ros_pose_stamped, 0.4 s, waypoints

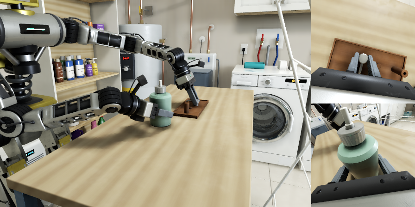R 536 98 44, 42 83 -37, 89 -45 0, 76. L 605 326 29, 45 1 -89, 3 -100 0, 25. Camera 812 -598 293, -38 88 -28, 92 39 -1
right_pose: {position: {x: 0.5358, y: 0.0980, z: 0.0440}, orientation: {x: -0.705, y: -0.434, z: -0.477, w: 0.294}}
right_gripper: {position: 0.0757}
left_pose: {position: {x: 0.6046, y: 0.3256, z: 0.0287}, orientation: {x: -0.973, y: -0.016, z: -0.231, w: 0.003}}
left_gripper: {position: 0.0247}

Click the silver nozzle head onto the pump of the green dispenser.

right_pose: {position: {x: 0.5355, y: 0.0978, z: 0.0425}, orientation: {x: -0.705, y: -0.435, z: -0.477, w: 0.293}}
right_gripper: {position: 0.0657}
left_pose: {position: {x: 0.6053, y: 0.3253, z: 0.0395}, orientation: {x: -0.973, y: -0.003, z: -0.231, w: 0.000}}
left_gripper: {position: 0.0005}
